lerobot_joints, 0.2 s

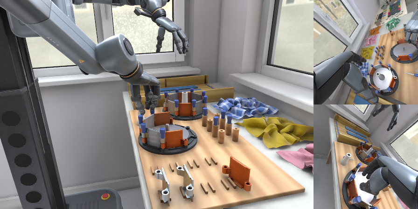R joints -40 93 -16 133 22 -8 31, 342 -282 129, 7 4 -100, 73 68 8, 21, tips 17 28 123, 25 65 125, 6 65 125, -13 40 64. L joints 76 55 -76 105 -106 47 -158, 499 -29 275, 1 -1 -100, -65 76 -1, 96, tips 17 13 122, 29 -106 123, 6 -107 125, -18 -107 121. Torso joints 757. Base. Camera 236 -916 368, 20 92 -34, 97 -23 -4
{"right_j1.pos": -40.4, "right_j2.pos": 93.4, "right_j3.pos": -16.2, "right_j4.pos": 133.5, "right_j5.pos": 21.5, "right_j6.pos": -7.7, "right_j7.pos": 30.8, "right_grip.pos": 22, "right_thumb_x.pos": 16.7, "right_thumb_y.pos": 27.9, "right_thumb_z.pos": 123.5, "right_index_x.pos": 25.2, "right_index_y.pos": 65.5, "right_index_z.pos": 124.8, "right_middle_x.pos": 5.6, "right_middle_y.pos": 65.1, "right_middle_z.pos": 124.6, "right_ring_x.pos": -13.2, "right_ring_y.pos": 40.3, "right_ring_z.pos": 64.1, "left_j1.pos": 75.9, "left_j2.pos": 54.6, "left_j3.pos": -76.1, "left_j4.pos": 105.0, "left_j5.pos": -105.8, "left_j6.pos": 46.5, "left_j7.pos": -158.0, "left_grip.pos": 100, "left_thumb_x.pos": 16.9, "left_thumb_y.pos": 12.7, "left_thumb_z.pos": 121.9, "left_index_x.pos": 29.1, "left_index_y.pos": -106.0, "left_index_z.pos": 123.5, "left_middle_x.pos": 5.6, "left_middle_y.pos": -106.9, "left_middle_z.pos": 124.6, "left_ring_x.pos": -18.0, "left_ring_y.pos": -107.0, "left_ring_z.pos": 121.0, "t1.pos": 757.2, "forward.pos": 0.0, "left.pos": 0.0, "turn_left.pos": 0.0}

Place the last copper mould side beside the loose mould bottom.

{"right_j1.pos": -41.1, "right_j2.pos": 96.5, "right_j3.pos": -12.8, "right_j4.pos": 128.4, "right_j5.pos": 26.1, "right_j6.pos": -4.0, "right_j7.pos": 34.0, "right_grip.pos": 21, "right_thumb_x.pos": 16.6, "right_thumb_y.pos": 28.7, "right_thumb_z.pos": 123.5, "right_index_x.pos": 25.2, "right_index_y.pos": 64.5, "right_index_z.pos": 124.8, "right_middle_x.pos": 5.6, "right_middle_y.pos": 64.9, "right_middle_z.pos": 124.8, "right_ring_x.pos": -13.2, "right_ring_y.pos": 40.4, "right_ring_z.pos": 66.4, "left_j1.pos": 75.9, "left_j2.pos": 54.6, "left_j3.pos": -76.1, "left_j4.pos": 105.0, "left_j5.pos": -105.9, "left_j6.pos": 46.6, "left_j7.pos": -158.0, "left_grip.pos": 100, "left_thumb_x.pos": 16.8, "left_thumb_y.pos": 12.6, "left_thumb_z.pos": 122.0, "left_index_x.pos": 29.1, "left_index_y.pos": -105.9, "left_index_z.pos": 123.5, "left_middle_x.pos": 5.6, "left_middle_y.pos": -106.9, "left_middle_z.pos": 124.6, "left_ring_x.pos": -18.0, "left_ring_y.pos": -107.0, "left_ring_z.pos": 121.0, "t1.pos": 757.1, "forward.pos": 0.0, "left.pos": 0.0, "turn_left.pos": 0.0}
